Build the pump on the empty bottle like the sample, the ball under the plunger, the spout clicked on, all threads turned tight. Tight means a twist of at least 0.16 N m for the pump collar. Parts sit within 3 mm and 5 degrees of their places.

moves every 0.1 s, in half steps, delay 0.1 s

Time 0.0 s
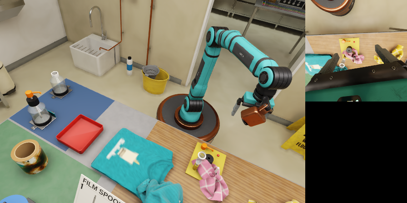C546 R625660386500600500596500473110

R500498503
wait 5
B500497500
B500487500
B500473500
B500459500
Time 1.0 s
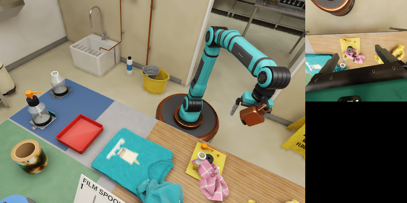C546 R622660387500600500596500473110

R495496503 B500448500
B500441500
B500437499
B500437499
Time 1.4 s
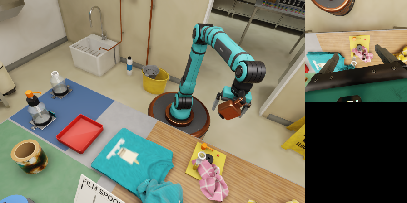C546 R600660393500600500596500473110

B500440500
B500447500
B500458500
B500471500
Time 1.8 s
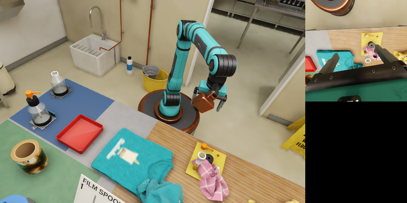C546 R577659400500600500596500473110

B500485500
hold
hold
hold
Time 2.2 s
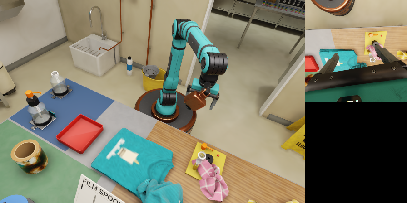C546 R571660401500600500596500473110

hold
R498504490493488502460
R495512475485476503460
R492522457473460504460
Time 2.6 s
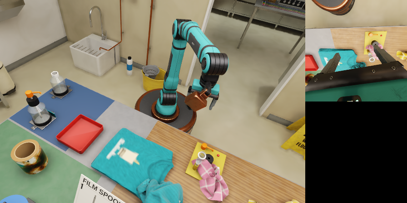C546 R572660400499600498597500476091

R491528445463448503468
R492534435457440501500
R493534431453434497500
R494536427451432493500
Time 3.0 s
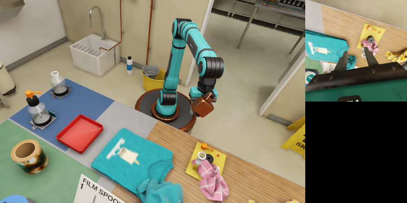C546 R570665391502598479600499505048

R495536428452432489500
R497534429453432484500
R498532431456432478500
R501532433457430474500
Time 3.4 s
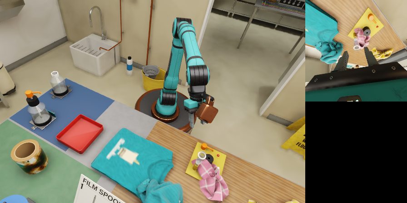C546 R570672378521589459590499544048

R500532435460430469500
R502532436463430466500
R500530440467432465500
R503528447473436464500
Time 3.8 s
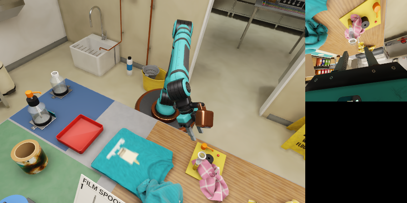C546 R571677367552573456565500576048

R502524454480444465500
R500518466486454470500
R499512476491466477500
hold
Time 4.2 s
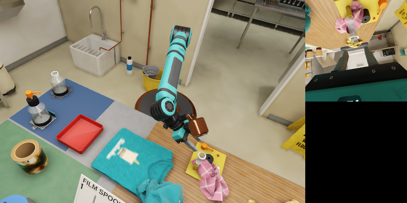C546 R571682360576557469538500593048

hold
R502496501
hold
hold
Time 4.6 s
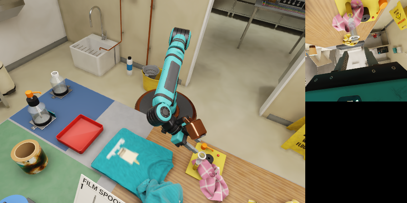C546 R571682359580553473532500595048

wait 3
R500496503
hold
hold
R513510500500496500500
R527524496500494500500
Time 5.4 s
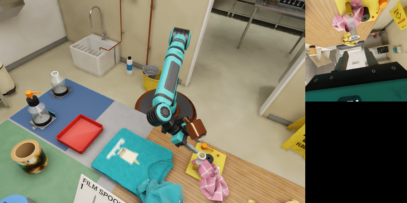C546 R571682359580553473532500595048

R535536493500494500500
R536538491498494499500
R529532493
R524526497
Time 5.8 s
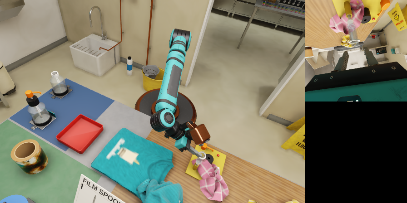C546 R576688357581553475529500596048

R520522498
R517518499
R510512498
hold
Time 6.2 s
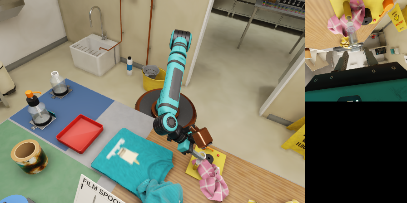C546 R580692356582552476528500596048

hold
R500498503500500500460
R500498503500500500460
R500498503500500500460
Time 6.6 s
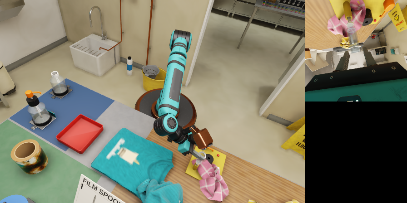C546 R580693356582552476528500596031

R500498503500500500490
R499494502500500500490
R499474502500500500490
R499450502
R500420503
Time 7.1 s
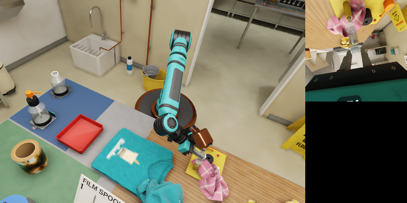C546 R580692356582553476528500596027

R495402506
R476398516500508500500
R449404530500516500500
R419422547500524500500
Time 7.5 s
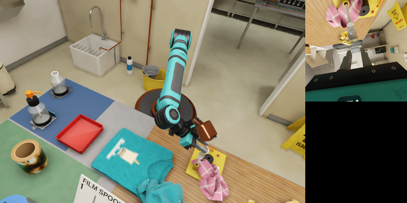C546 R579678357581553475529500596027

R399442559500528500500
R385458565500530500500
R381470567499532502500
R380476569499534502500
